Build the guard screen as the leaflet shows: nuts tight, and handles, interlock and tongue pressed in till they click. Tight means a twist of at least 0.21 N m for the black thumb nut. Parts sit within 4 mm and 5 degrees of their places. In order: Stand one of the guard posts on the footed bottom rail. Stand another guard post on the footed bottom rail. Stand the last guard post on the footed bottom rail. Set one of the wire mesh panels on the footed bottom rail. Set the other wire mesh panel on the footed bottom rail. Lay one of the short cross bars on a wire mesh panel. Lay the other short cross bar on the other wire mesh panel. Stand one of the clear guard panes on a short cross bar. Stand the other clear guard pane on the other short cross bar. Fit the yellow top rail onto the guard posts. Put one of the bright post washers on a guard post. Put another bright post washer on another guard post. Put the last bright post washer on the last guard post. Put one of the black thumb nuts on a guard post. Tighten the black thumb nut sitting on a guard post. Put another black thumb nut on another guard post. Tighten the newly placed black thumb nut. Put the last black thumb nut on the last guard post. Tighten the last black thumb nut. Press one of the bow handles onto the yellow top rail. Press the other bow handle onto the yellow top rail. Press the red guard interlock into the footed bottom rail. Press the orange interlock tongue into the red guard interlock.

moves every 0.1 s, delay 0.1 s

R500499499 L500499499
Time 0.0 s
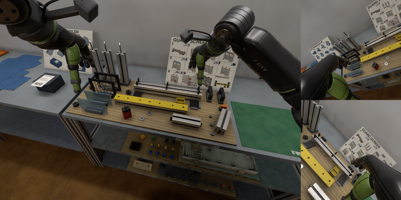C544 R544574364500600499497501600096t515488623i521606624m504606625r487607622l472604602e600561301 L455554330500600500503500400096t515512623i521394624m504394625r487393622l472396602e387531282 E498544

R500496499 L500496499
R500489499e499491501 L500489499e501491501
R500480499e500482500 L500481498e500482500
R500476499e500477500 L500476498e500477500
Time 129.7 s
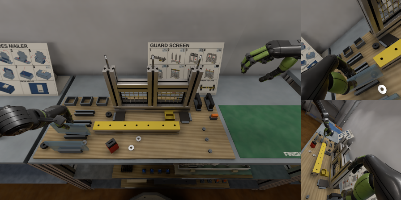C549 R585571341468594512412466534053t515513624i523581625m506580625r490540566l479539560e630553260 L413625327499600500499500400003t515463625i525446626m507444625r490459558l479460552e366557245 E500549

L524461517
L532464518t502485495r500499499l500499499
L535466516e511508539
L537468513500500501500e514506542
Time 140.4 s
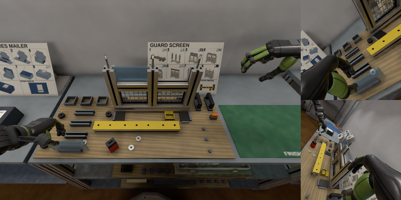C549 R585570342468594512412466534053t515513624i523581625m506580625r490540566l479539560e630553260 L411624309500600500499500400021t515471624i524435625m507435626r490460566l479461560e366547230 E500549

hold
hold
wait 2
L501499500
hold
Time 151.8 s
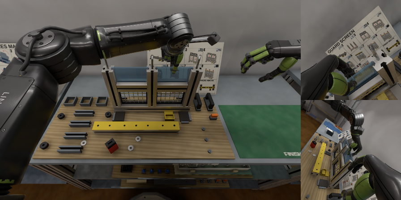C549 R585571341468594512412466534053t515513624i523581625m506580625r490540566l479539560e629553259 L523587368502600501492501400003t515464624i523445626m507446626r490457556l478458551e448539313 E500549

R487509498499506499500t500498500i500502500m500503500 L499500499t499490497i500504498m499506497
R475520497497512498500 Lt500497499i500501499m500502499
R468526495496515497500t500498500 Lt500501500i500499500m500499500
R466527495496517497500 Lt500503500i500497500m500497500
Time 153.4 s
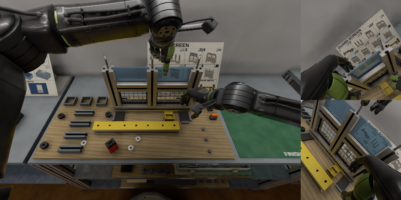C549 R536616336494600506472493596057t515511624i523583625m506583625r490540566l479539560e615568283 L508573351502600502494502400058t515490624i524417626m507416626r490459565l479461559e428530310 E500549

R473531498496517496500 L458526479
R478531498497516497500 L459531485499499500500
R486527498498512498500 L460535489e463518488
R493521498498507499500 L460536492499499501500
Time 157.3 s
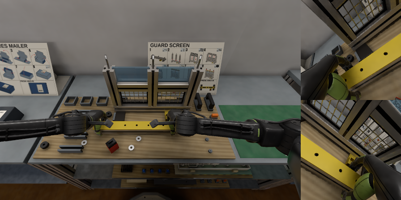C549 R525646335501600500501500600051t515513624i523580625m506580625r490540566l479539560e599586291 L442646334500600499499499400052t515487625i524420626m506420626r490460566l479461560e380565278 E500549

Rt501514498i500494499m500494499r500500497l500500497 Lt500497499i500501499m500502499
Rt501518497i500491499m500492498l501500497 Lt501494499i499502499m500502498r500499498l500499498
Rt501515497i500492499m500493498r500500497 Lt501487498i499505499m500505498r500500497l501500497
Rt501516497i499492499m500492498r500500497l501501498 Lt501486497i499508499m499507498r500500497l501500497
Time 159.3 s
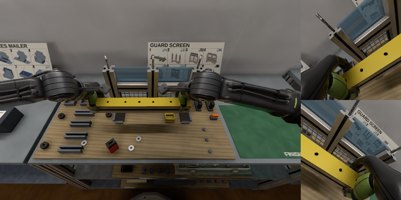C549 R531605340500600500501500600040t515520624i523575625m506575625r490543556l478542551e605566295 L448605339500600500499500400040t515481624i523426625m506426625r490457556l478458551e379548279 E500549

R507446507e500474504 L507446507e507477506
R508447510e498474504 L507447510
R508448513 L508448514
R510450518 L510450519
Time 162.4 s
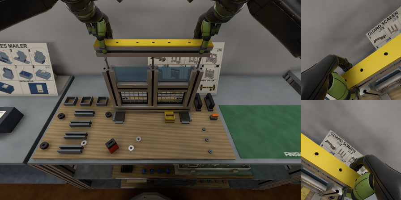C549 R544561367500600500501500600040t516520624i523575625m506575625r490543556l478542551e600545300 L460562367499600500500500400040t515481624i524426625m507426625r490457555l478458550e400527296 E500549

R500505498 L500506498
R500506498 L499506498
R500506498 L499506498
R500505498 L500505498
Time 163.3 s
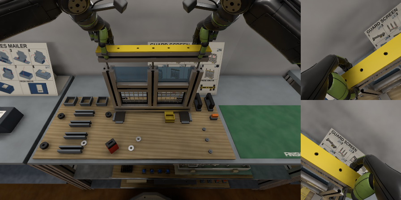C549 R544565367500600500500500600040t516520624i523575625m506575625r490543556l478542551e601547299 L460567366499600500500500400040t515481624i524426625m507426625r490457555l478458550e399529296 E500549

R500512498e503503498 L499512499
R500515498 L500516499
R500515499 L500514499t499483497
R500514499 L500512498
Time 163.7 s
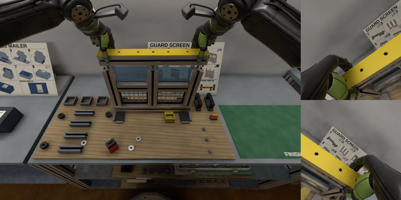C549 R544571367500600500500500600040t516520624i524575625m506575625r490543556l478542551e602550298 L460572366499600500500500400040t515481624i524426625m507426625r490457555l478458550e399533296 E500549

R500510498 L499509498
R500506498 L499507498
R500504498 L500505498
R501502498
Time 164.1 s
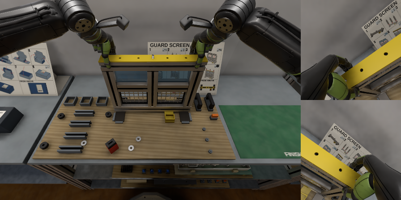C549 R544576367500600500500500600040t516520624i524575625m506575625r490543556l478542551e603552298 L460577366499600500500500400040t515481624i524426625m506426625r490457555l478458550e398535296 E500549

hold
hold
hold
R500500499t500508499i500496500m500496499 L500500499t499492499i499504500m500504499
Rt500501500i500500501m500499500 Lt501500500i500501500m500501500
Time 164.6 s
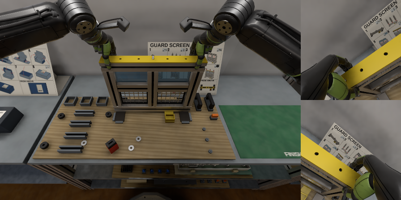C549 R544577367500600500500500600040t516520624i524575625m506575625r490543556l478542551e603552298 L460578366499600500500500400040t515481624i524426625m506426625r490457555l478458550e398535296 E500549

Rt500498500i500502500m500502500 Lt500502500i500498500m500498500
Rt500496500i500504500m500504500 Lt500504500i500496500m500496500
Rt500493500i500506499m500506500r500499502l500499501 Lt500507500i500493500m500493500r500501502l500501501
Rt499494500i500504500r500496504l501497503 Li500495500m500495500r500504504l501502505
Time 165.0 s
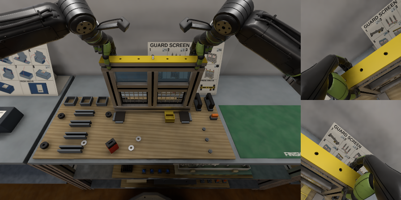C549 R544577367500600500501500600047t516517624i524579626m506578625r490543556l478542551e603552298 L460578367499600500500500400047t515484625i524422625m507422626r490457556l478458550e398535297 E500549

Rm500502500r500499505l500499504 Lt500503500i500498500r500501505l500501504
Rr500499503l501499503 Lr500501503l501502504
R500492499r500501505l501500506 L500492498r500499504l501501504
R500481499 L500481498r500500504l501501504
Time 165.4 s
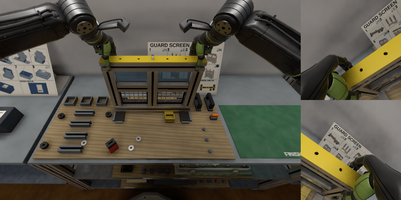C549 R544576367500600500501500600055t515512624i524582626m506582625r490541561l479539556e603552298 L460577367499600500500500400055t515488625i524419625m507418626r490459561l479461556e398534297 E500549

R500472498t500501500 L500473499e504487499
R500471498r500500502 L499471499r500500502e505485499
R500478498 L499477498l500500501
R499489498r500499501 L500489499r500501501
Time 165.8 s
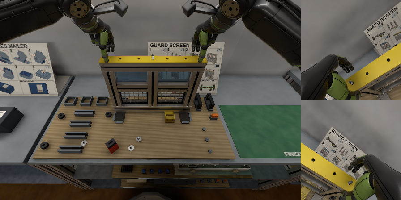C549 R544566367500600501501499600054t515512624i524582626m506582625r490541565l479539559e601547299 L460566367499600500500500400055t515488625i524419625m507418626r490459565l479461559e399529296 E500549

Rr500499501 L500498499r500501501
R500499500
hold
Rt500499500i499501500m500499500
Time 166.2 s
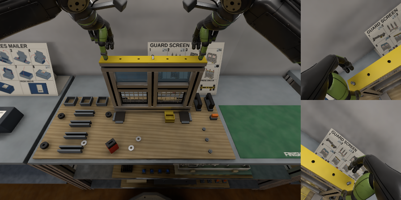C549 R544565367500600500501500600054t515512624i524582626m506582625r490540566l479539559e601546299 L460566367499600500500500400055t515488625i524419625m507418626r490460566l479461559e400529296 E500549

Rt500494501i498507501m500490497
Rt500485501i495516501m499471480
Rt500480499i494520499m500465461
Rt500482498i494515497m501476457
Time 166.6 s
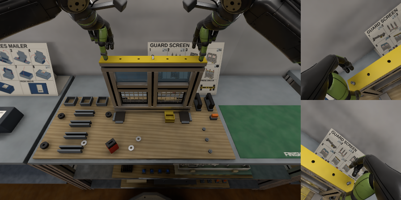C549 R544565367500600500501500600062t515498625i519598626m505552604r490540566l479539559e601546299 L460566367499600500500500400055t515488625i524419625m507418626r490460566l479461559e400529296 E500549

Ri496508497m501491471
Rm500499489
Rm500500496
Rm500500498
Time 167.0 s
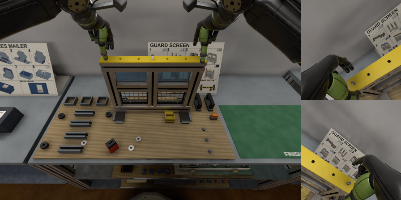C549 R544565367500600500501500600072t515488623i516606623m506544575r490540566l479539559e601546299 L460566367499600500500500400055t515488625i524419625m507418626r490460566l479461559e400529296 E500549

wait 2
Lt500503500i499495501m499506498
Lt500510501i496487501m498522487
Lt500518500i494482500m499534468
Lt500520498i494482497m500528459
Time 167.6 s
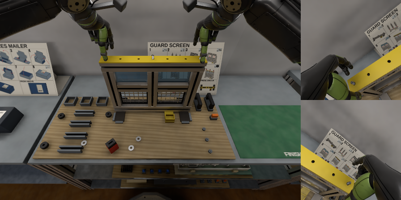C549 R544565367500600500501500600072t515488623i516606623m506544574r490540566l479539559e601546299 L460566367499600500500500400060t515499625i520405627m505442611r490460566l479461559e400529296 E500549

Li495489497m501515468
hold
Lm501502493
Lm501500495
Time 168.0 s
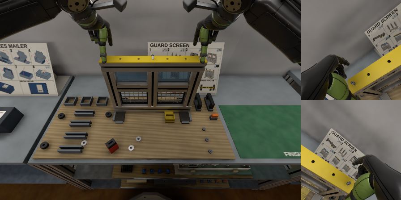C549 R544565367500600500501500600072t515488623i516606623m506544574r490540566l479539559e601546299 L460566367499600500500500400071t515511623i516395624m506457579r490460566l479461559e400529296 E500549

hold
hold
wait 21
R491499487500498499500t500505501i499496501 L490499493502508499500t500495501i500505502
R482500474500496498500t500516501i499482498 L481498487504515497500t500489502i500512502
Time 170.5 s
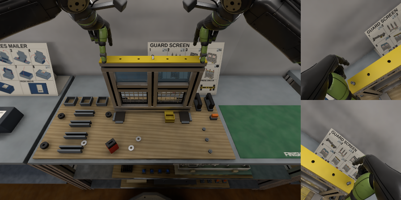C549 R544565366500600500500500600072t515488623i516606623m506544574r490540566l479539559e601546299 L460566366499600500498500400071t515512623i515395624m507456575r490460566l479461559e397530294 E500549

R473501465501494497500t500515500i500482497 L475498483505518496500t500485500i500517498
R468504461501494496500t500512496i500485491 L474498483505518497500t500487496
R467510462501494496500t500510490i501487485 L475499484504518497500t500490492i500511487
R469515464500493496500t501511484i501489488e487499508 L477499485504518496500t501488484i501511485
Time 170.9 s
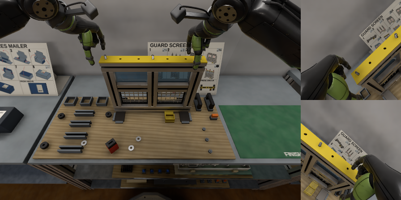C549 R534566354504600502493498600045t515504623i515586620m506544574r490540566l479539559e600547300 L451566361504600506476507403047t515496623i515412623m507456575r490460566l479461559e386535286 E500549

R470521468500493496500t501510486i502491493 L478499485504518496500t501492488i500505491
R470526471500493496500t501510491i501498498 L478499484504518497500t500495491i500503494
R472533476500493496500t500503497i501497499 L477498485504518497500t499499499i499500500m500500499
R474537480500494496500t500502500i500499500 L477498485504518497500t499496500i500504499m500500498r500500499l500500499
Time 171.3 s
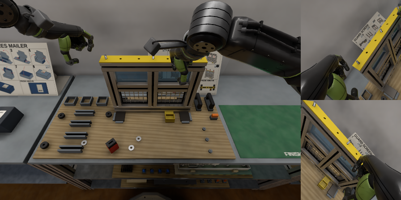C549 R521575340510599504483498599026t516518607i517573608m506544574r490540566l479539559e594548304 L442566355511599510451514414031t516485609i516421610m507456575r490460566l479461559e377542274 E500549

R476540484501494496500t500501500i500497499m500500499r500500499 L477499485504518497500t500499500i500501500m499500500r500500501l501500500e489506478
R477542487501493496500t500503500i499499500m501500500r499500500 L477499485505518497500t501495499i501504498m500500498r500500499l500499499e491506481
R478543490501493496500i500497499m500500499r500500499 L478498485505518497500t501493498i501507497m500500497r500500497l501500497
R479543491501493496500t500501500i500501501m500500501r500500501 L478500485504518497500t500501499i500498499m500500501r500500501l500500501
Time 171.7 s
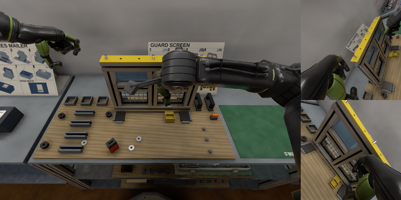C549 R509595333517598506472499596021t516521606i517571607m506544574r490540566l479539559e583558309 L430565348520597513429524433025t516481608i516425608m506456573r490460565l479461559e371547263 E500549

R480544492501494496500 L478503485504518497500t500504499r500500502
R480544492501494497500e479521503 L479505486504518497500r500500502l500500502
R479543490501494497500e477521502 L484512488505518497500
R479542489501495498500e476521501 L490516492504517497500
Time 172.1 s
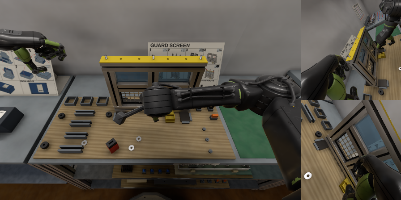C549 R500615330522597509463500593021t516522606i517572608m506544575r490540566l479539559e574568311 L421567343528595513416531456029t516483607i516423607m506456574r490460566l479461560e370550259 E500549

R479542489 L495512496502511499500
R480541489 L500504498501504500500
R483537489500500500500
R488532491
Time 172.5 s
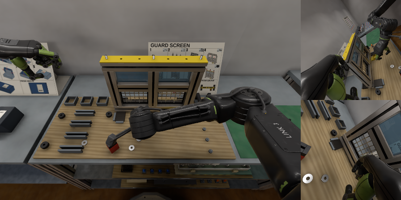C549 R492631326524597511460500592021t516522606i517572608m506544575r490540566l479539559e566576310 L419572341532594512412534468029t516484607i516423607m506456574r490460566l479461560e370551259 E500549

R493525494e490513496
R498519497e495508497
R500511499
hold
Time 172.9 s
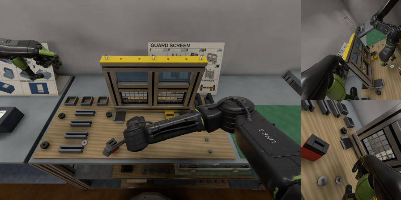C549 R488644324524596511460500592021t516522606i517572608m506544575r490540566l479539559e561583308 L419572341532594512412534468029t516484607i516423607m506456574r490460566l479461560e370551259 E500549

L501499499
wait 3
L502498499
R502498500
hold
R501499499
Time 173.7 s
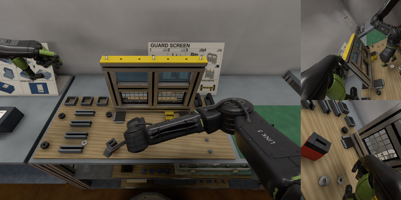C549 R488644324524596511460500592021t516522606i517572608m506544575r490540566l479539559e562583308 L419572341532594512412534468029t516484607i516423607m506456574r490460566l479461560e370551260 E500549

hold
hold
R501509499
R501518499
R501519499
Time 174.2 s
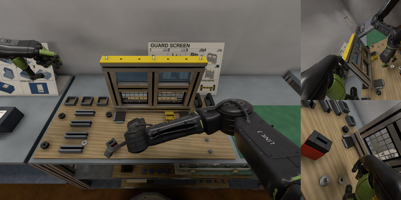C549 R488647324524596511460500592021t516522606i517572608m506544575r490540566l479539559e561584308 L419572341532594512412534468029t516484607i516423607m506456574r490460566l479461560e370551260 E500549

R501516499
R501513499
R501509499
R501504499
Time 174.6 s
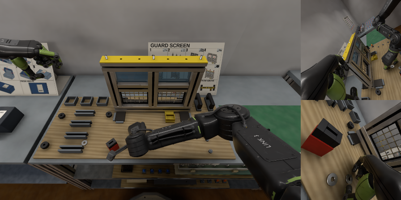C549 R488654324524596511460500592021t516522606i517572608m506544575r490540566l479539559e561588306 L419572341532594512412534468029t516484607i516423607m506456574r490460566l479461560e370551260 E500549

hold
hold
Rt501506500i501494500
Rt501507500i500497500m500500499
Rt500503499i500497499m500500498r500500498l500500499
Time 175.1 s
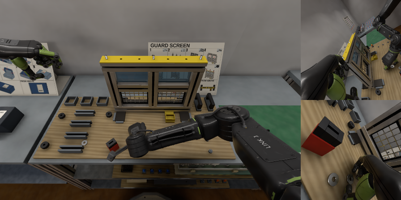C549 R488654324524596511460500592017t517524606i517570608m506544575r490540566l479539559e561588305 L419572341532594512412534468029t516484607i516423607m506456574r490460566l479461560e370551260 E500549

Rt500502499i500497499m500500497r500500497l500500497 L502499498
Rm500500497r500500497
Rm500500497r500500497l501500497
Rt500502500i500497500m500500497r500500497l501501498
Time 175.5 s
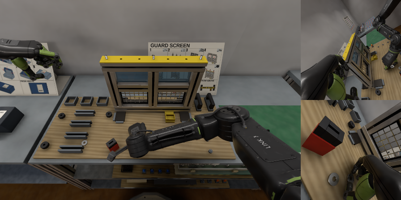C549 R488655324524596511460500592012t517528606i517567607m506544571r490540563l479540556e561588305 L420572341532594512412534468029t516484607i516423607m506456574r490460566l479461560e370551259 E500549

Rt500502500m500500497r500500497l501501498
Rt500503500i500497500m500500497r500500497l500500498
Rm500500497r500501497l500500498
Rr500501499
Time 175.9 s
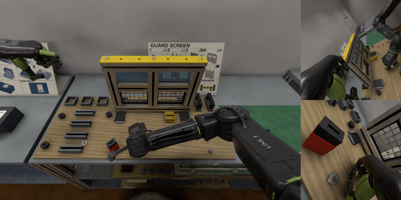C549 R488655324524596511460500592010t517529606i518565607m506544567r490540560l479540554e561588305 L419572341532594512412534468029t516484607i516423607m506456574r490460566l479461560e370551259 E500549

Rr500502499
Rt501502499r500501500
Ri501497499l500500501
Rt501503499
hold
R500495499i500497499e498495503
R500490499t500503499l500500499
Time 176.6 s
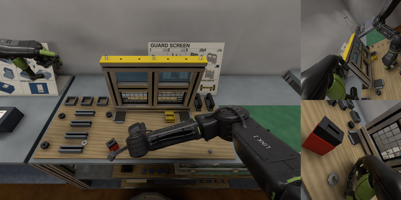C549 R488654324524596511460500592010t518529606i518565607m506544566r490542559l478540554e561588306 L419572341532594512412534468029t516484607i516423607m506456574r490460566l479461560e370551259 E500549

R501484500
R504479500500499501500t500504499r500501499l500501499 L501498499
R511472504499498502500t500502499
R518465508498496502500m500500501r500500501l501500501
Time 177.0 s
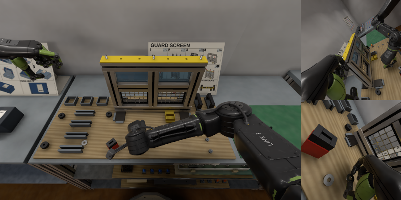C549 R488648324523597511459500591010t518530606i518564607m506544566r490542559l478541553e562585307 L419572341532594512412534468029t516484607i516423607m506456574r490460566l479461560e370551259 E500549

R524461511498495502500e533471505
R528459512498495503500i500498500e538468502
R530459512498495503500
R531459512497495503500
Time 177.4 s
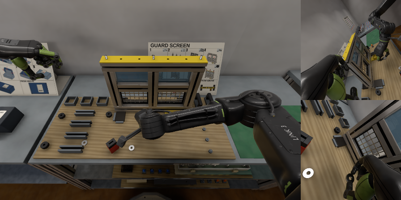C549 R499630330518598509453500588010t518530606i518564608m506544567r490542560l479541554e581571308 L419572341532594512412534468029t516484607i516423607m506456574r490460566l479461560e370551259 E500549

R530458510497495503500
R530457508498495503500
R529457506498495503500e536473484
R528457506498495503500e532472483
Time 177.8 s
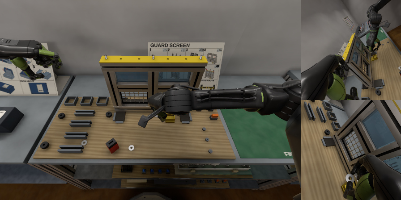C549 R511613334513599507446501584009t518530606i517565608m506544567r490542560l479541554e597559302 L419572341532594512412534468029t516484607i516423607m506456574r490460566l479461560e370550259 E500549

R528456506498495503500
R528456507497495503500
R527456510497495503500
R527458514498495504500i501497498m500500501r500500501l500500501
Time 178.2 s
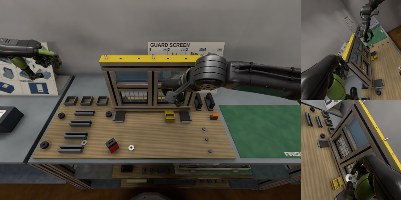C549 R523593337508600504440501580009t518530606i517565608m506544567r490542560l479541554e609549294 L419571341532594512412534468029t516484607i516423607m506456574r490460566l479461560e370551260 E500549

R527460519498495504500
R527462524498494503500
R527465528498494503500
R526468531498495503500e498490501
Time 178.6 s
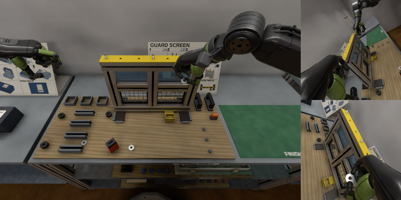C549 R534577346502600502433500574009t518530606i518564607m506544568r490542561l479541555e613545290 L419571341532594512412534468029t516484607i516423607m506456574r490460566l479461560e370551260 E500549

R526472533498497502500t499503499
R525475534i500496499r499500499l500500499
R523482532500499500500t500504499m500500499
R519490528m500500498r500500498l500500498
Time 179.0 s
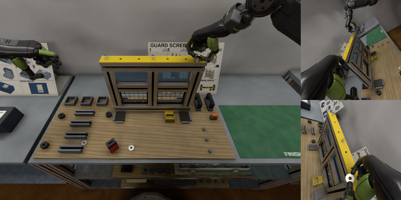C549 R543567359500600499430500572009t517530606i518564607m506544568r490542560l479540555e610543291 L419572341532594512412534468029t516484607i516423607m506456574r490460566l479461560e370551259 E500549

R512502519i501496498
R506511509m500501498r500501498
R503509502
R502503499t500503499i500497499m501500500r499500500
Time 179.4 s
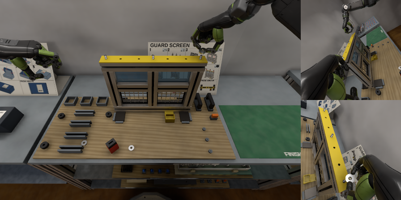C549 R549568368500600499430501571010t517529607i518564608m506545565r490542558l478540553e607544294 L419572341532594512412534468029t516484607i516423607m506456574r490460566l479461560e370551259 E500549

Rm500499502r500499501l501500501
Rr500499502
Rl501500502
hold
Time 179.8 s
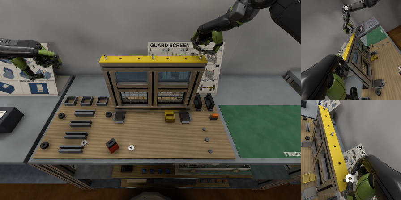C549 R549568368500600499430500571009t517529607i518564608m506544567r490541560l479540554e607544294 L419572341532594512412534468029t516484607i516423607m506456574r490460566l479461560e370551259 E500549

L506505497500497501500t500495500i500505500
L515515494499492503500
L522523490498487504500
L526527489498484505500t500499499i500502499m500500499
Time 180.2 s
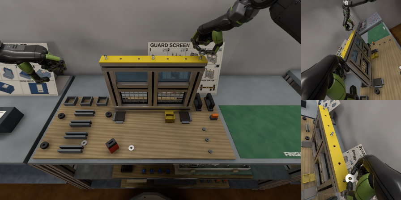C549 R549568368500600499430500571009t517529607i518564608m506544567r490541560l479540555e607544294 L423576340528595513413531461023t516480607i516427608m506456574r490460566l479461560e369551257 E500549

L527528489498484506500t500499500i500501500m500501500
L529528490498484505500t500500499i500503499m500500499
L529528490498484505500t501500500i500500501m500500501
L530527490499484505500
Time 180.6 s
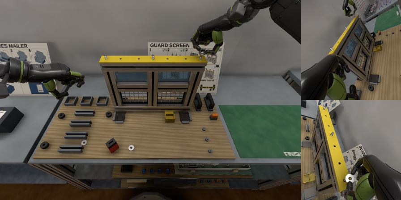C549 R549568368500600499430500571009t517529607i518564608m506544567r490541560l479540555e607544294 L436591335515598515425522438020t516479606i517429607m506457574r490460566l479461560e368552252 E500549

L530527489499484505500
L530527489498483505500
L530527489498483506500e508504529
L529526489499483506500
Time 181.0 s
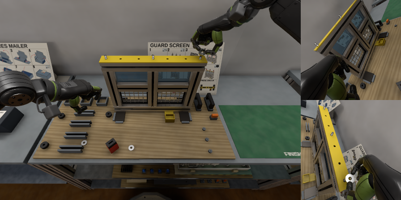C549 R549568368500600499430500571009t517529607i518564608m506544567r490541560l479540555e607544294 L447601331506599515438515423021t517479606i517428608m506457575r490460566l479461560e369554257 E500549

L529525489499483505500
L528526488498483505500
L527527487499483505500
L527527485499483505500
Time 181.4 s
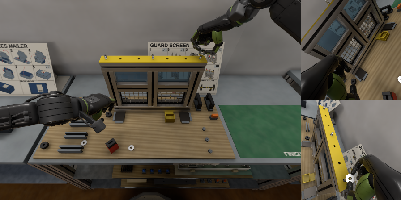C549 R549568368500600499430500571009t517529607i518564608m506544567r490541560l479540555e607544294 L460615325493599512460508409021t517479606i517428608m506457575r490460566l479461560e379561278 E500549

L526528483498483505500
L524528482498484506500
L522529482498484506500e547529533
L521530482498483506500e548530527
